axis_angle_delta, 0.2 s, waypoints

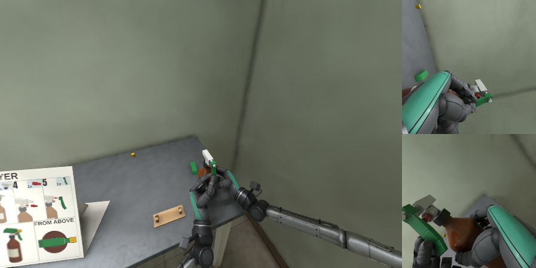R 483 4 968, 13 99 -9, 99 -13 1, 67, tips 16 8 125, 20 90 127, 4 89 125, -12 89 122, -27 88 110. L 425 -7 1033, 63 -54 56, -69 -72 8, 0, tips 14 -40 124, 24 -50 125, 5 -55 125, -10 -43 56, -22 -42 51. Base. Camera 100 6 1444, 82 6 -56, 7 -100 0

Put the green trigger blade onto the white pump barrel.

right position: 0.0 0.0 0.0; rotation: 0.44 0.90 0.08 0.3; gripper: 5.2; thumb: 0.1 3.7 -0.7; index: 0.0 -0.9 0.1; middle: 0.1 -1.9 -0.3; ring: 0.0 -0.7 0.0; little: 0.0 0.1 0.0
left position: 0.2 0.1 0.0; gripper: 0.0; thumb: -0.5 -1.3 -0.6; index: -0.1 0.2 -0.1; middle: 0.0 1.0 -0.5; ring: 0.0 0.0 -0.1; little: 0.1 0.1 0.1
